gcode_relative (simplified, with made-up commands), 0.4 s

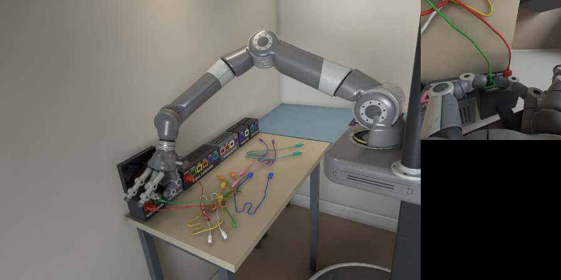R 629 407 63, -2 37 -93, -7 93 37, 13, tips 0 -20 157, 30 125 156, 0 17 159, -30 126 155. Base. Camera -144 940 653, 63 -67 -40, -76 -64 -13

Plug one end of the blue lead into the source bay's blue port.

G91 G1 X-27.4 Y-47.9 Z6.2 A-2.5 B0.1 C-9.0 S16.7
M100 (middle) 0.0 1.4 0.5
M100 (ring) 0.0 -1.1 1.1
